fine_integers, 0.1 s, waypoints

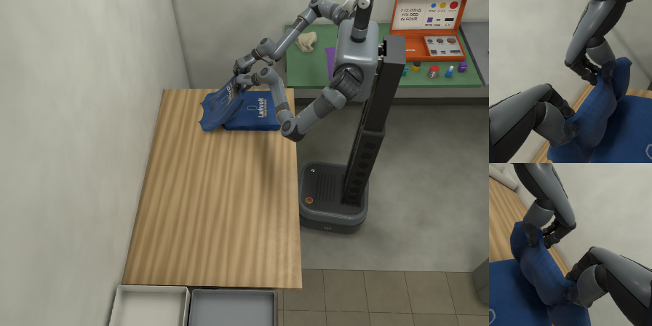R 612 -130 230, 34 7 -94, 77 55 32, 3, tips 14 33 124, 24 51 125, 6 53 124, -13 47 121. L 591 -25 231, 34 6 -94, -92 23 -32, 3, tips 18 -31 123, 24 -51 125, 6 -51 125, -13 -49 121. Base. Camera 187 1486 1758, 15 -56 -81, -98 -20 -5
61192,-13016,23017,13425,25192,3246,283,1426,3259,12394,2378,5065,12498,560,5320,12413,-1260,4731,12051,59128,-2456,23060,-17639,22048,-2391,345,1787,-3092,12322,2377,-5059,12492,560,-5115,12475,-1270,-4855,12091,0,0,0

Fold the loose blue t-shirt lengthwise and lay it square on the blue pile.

60207,-13251,22398,13434,25180,3236,0,2062,6425,11068,2269,3214,11613,560,4604,12052,-1186,4462,11907,58075,-2615,22442,-17618,22065,-2381,15,1984,-5909,11201,2265,-3119,11552,560,-4430,11980,-1223,-4856,12057,-8,0,-1
